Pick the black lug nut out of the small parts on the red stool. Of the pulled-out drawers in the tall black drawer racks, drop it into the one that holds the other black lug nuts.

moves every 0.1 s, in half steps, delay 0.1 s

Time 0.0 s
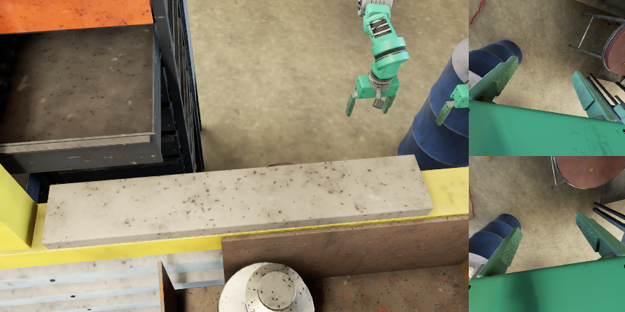C557 R605768463500600500400500490104e618734552 L674768455500600500401500490104e725725532

hold
B502497502
B509488507
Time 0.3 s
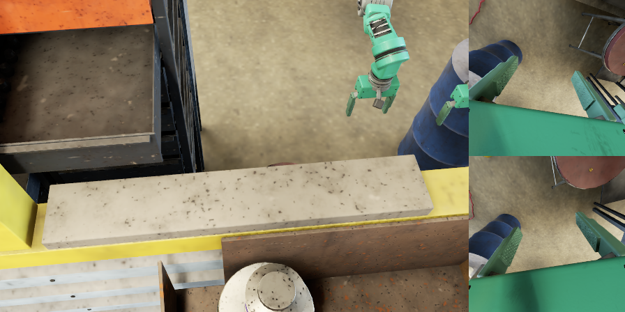C557 R605768463500600500400500490104e618734552 L674768455500600500401500490104e725725532

B518477514
B527466520
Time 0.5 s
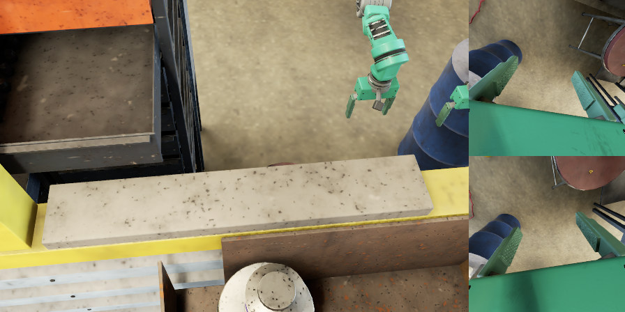C557 R604768460500600501401500489104e616734550 L673768453500600500401500489104e723725531

B533459525
B537454528
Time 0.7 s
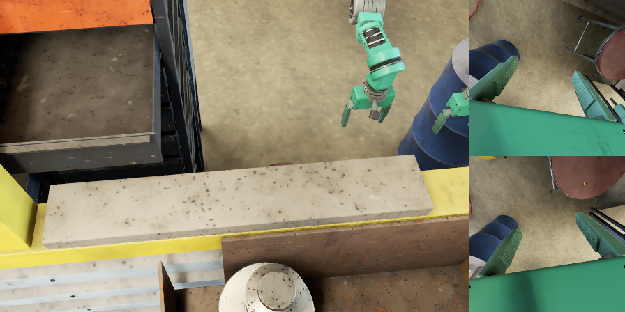C557 R599768451500600500401500486104e609734542 L668768445500600500401500485104e717725526

B539451529
B538453528
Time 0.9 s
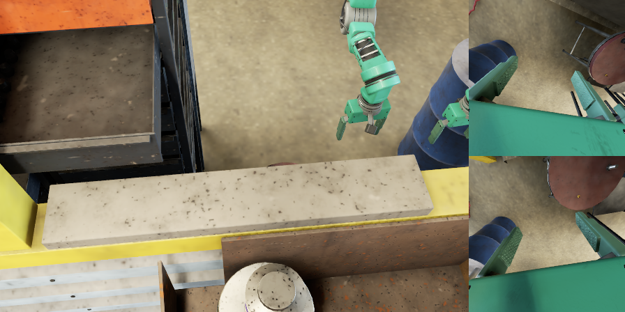C557 R593768438500600500402500482104e600734531 L662768436500600500402500481104e708725519

B534458526
B527466522
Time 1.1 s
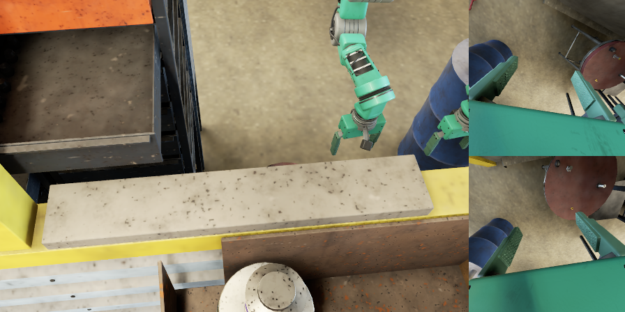C557 R588768426500600500403500478104e591734519 L657767426500600500403500477104e700725511

B519475515
B510486508
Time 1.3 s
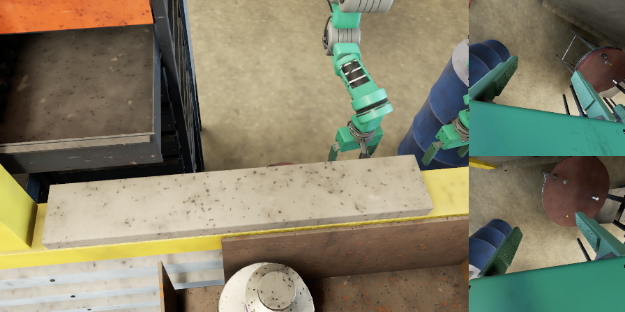C557 R585768417500600500403500475104e585734509 L654767419500600500403500474104e693725505

hold
hold
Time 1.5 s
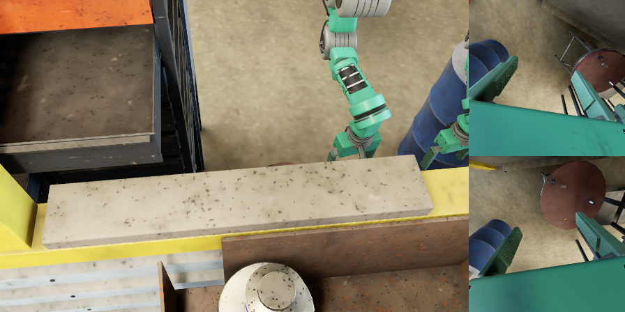C557 R584768414500600500403500474104e582734504 L653767417500600500404500473104e690725502

hold
hold
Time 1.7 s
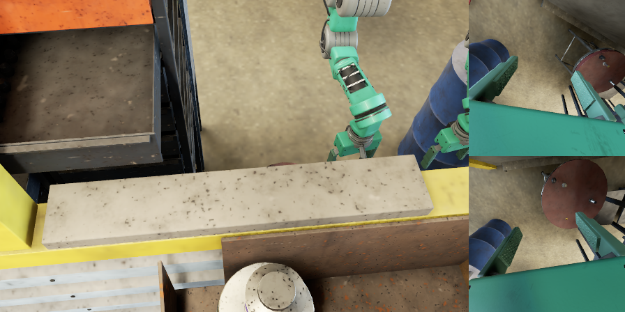C557 R585768415500600501403500474104e582734505 L653768418500600500404500473104e691725503

hold
hold
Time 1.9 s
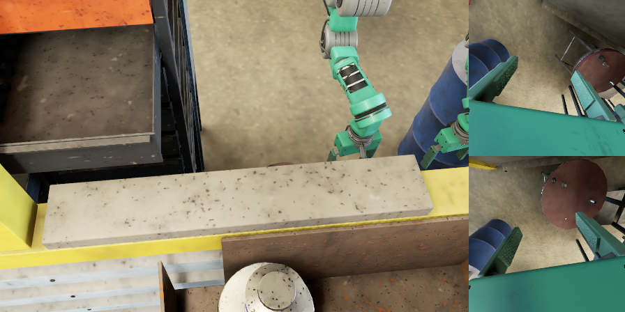C557 R584768415500600500403500474104e582734505 L653767418500600500404500473104e691725503

hold
R496516494500498500460
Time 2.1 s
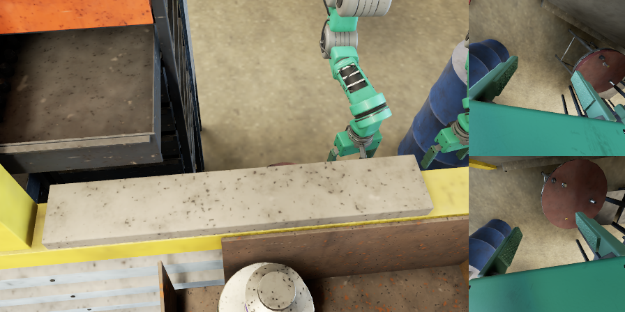C557 R584768415500600500403500474104e582734505 L653768418500600500404500473104e691725503

R494534486500494500460
R491560478498490500460
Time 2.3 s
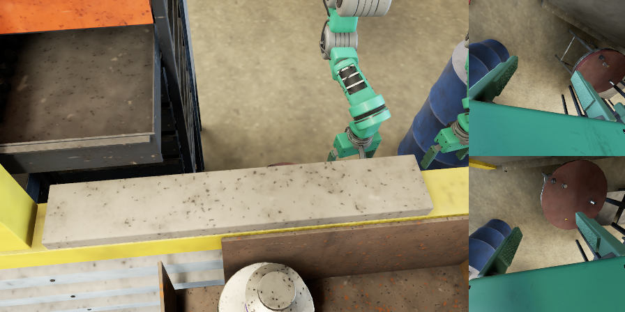C557 R584770414500600500404500473104e582734505 L653768418500600500404500473104e691725503

R487580470498488500500
R485594468498486500500
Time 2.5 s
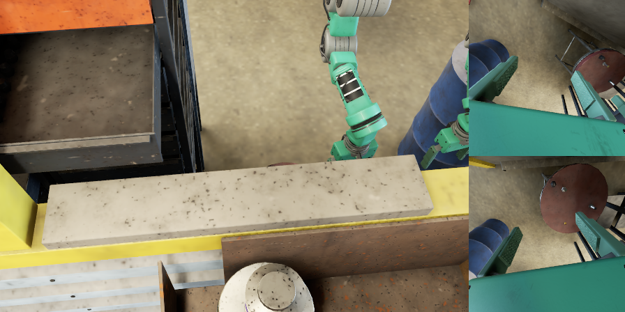C557 R583777412500600500405500469101e582737503 L653768418500600500404500473104e691725503

R485596468498484498460
R487600470498484498460
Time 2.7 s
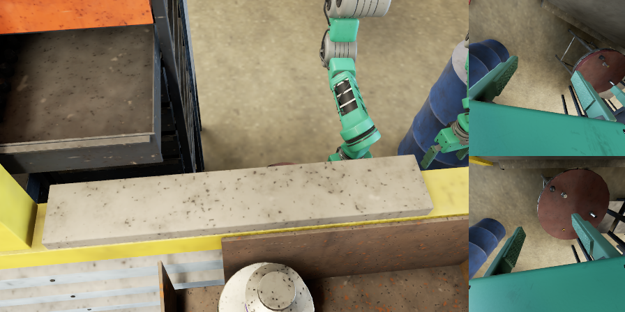C557 R581787408500600500407500464085e583740502 L653767418500600500404500473104e691725503

R487600470498484500462
R489602472496484500500
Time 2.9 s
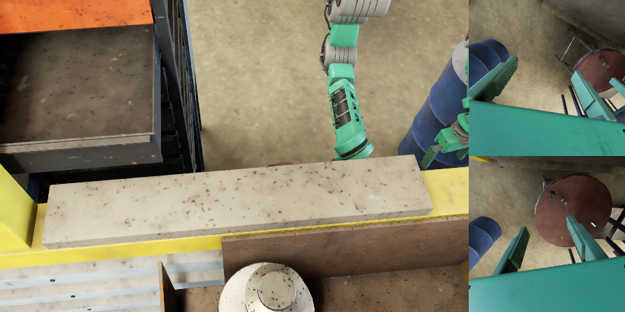C557 R580798405501600500409501459067e583743500 L653768418500600500404500473104e691725503

R489602474496484500500
R489600478498484500500
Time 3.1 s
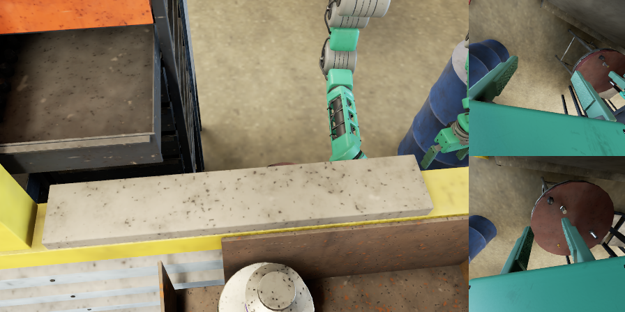C557 R578808402501600499412501453049e583745498 L653768418500600500404500473104e691725503

R491592480498486500500
R494572484498488500500
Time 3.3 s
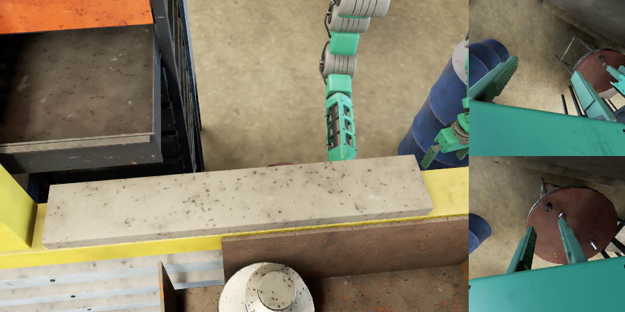C557 R577819400502600499414501448042e583747495 L653768418500600500404500473104e691725503

R496550492498492500500
R498526496
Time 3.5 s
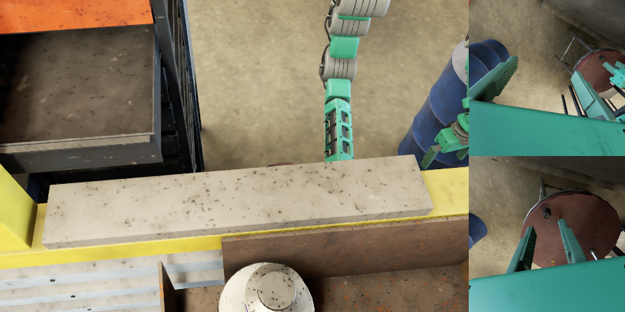C557 R577826398502600499416501445042e583748493 L653768418500600500404500473104e691725503

hold
hold
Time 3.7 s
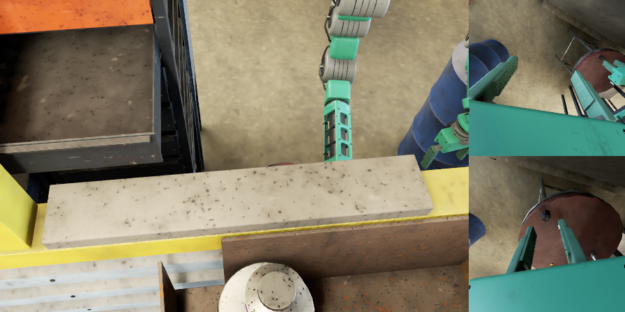C557 R576828398502600499417501445042e583749492 L653768418500600500404500473104e691725503

hold
hold
R500516502
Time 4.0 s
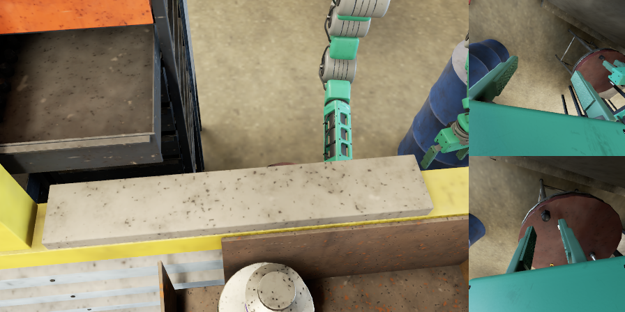C557 R577828398502600498417500445042e583749492 L653768418500600500404500473104e691725503

R502534502500498502500
R504552502
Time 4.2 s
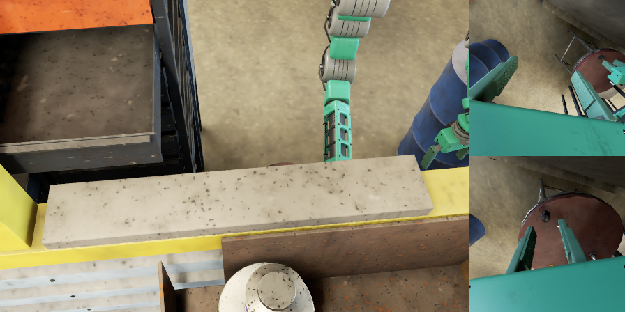C557 R576830399502600498417500445042e583749492 L653768418500600500404500473104e691725503

R502558500
R500552500
